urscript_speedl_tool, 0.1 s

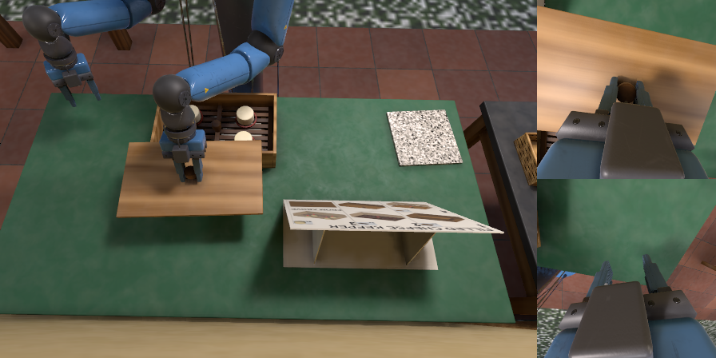R -527 714 559, -9 99 -15, -87 -15 -47, 56. L -190 700 309, 0 91 -40, -100 0 -2, 31. Base. Camera 847, 1 92 39, 100 -1 0

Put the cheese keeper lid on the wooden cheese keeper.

speedl(in_tool([0.000, 0.000, 0.000, 0.00, 0.00, 0.00]), a=5) # right
rq_move(103) # right
speedl(in_tool([-0.199, 0.010, -0.095, -0.02, -0.01, 0.13]), a=5) # left
rq_move(255) # left
set_base([0.000, 0.000, 0.00])
